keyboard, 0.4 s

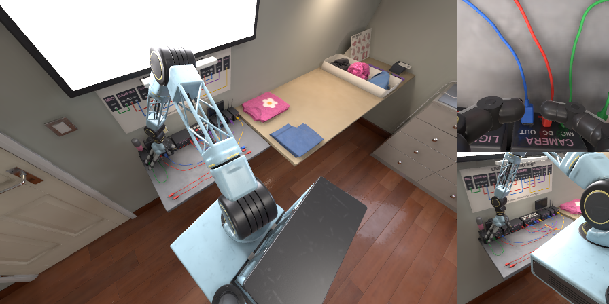R -421 937 635, -7 100 0, -76 -6 -64, 16, tips 0 -21 158, 30 124 157, 0 19 160, -30 123 159. Base. Camera 994, 0 81 59, 100 0 0

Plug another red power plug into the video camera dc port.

> f18 w6 k4 j5 x6 thumb 0 2 0 index 0 -1 1 middle 0 -2 0 ring 0 -1 1
